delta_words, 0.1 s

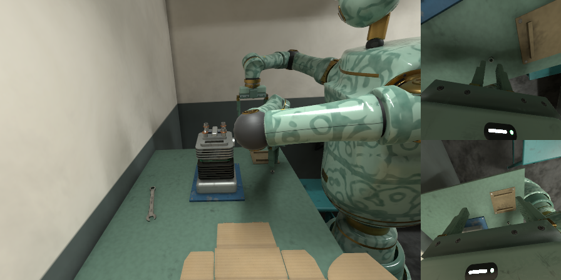R 171 277 959, 0 100 0, 100 0 -4, 104. L 214 407 738, 0 100 0, 60 0 80, 24. Base. Camera 458, -2 38 92, 100 6 0

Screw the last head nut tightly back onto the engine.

R right 0 L down 7 B500500500
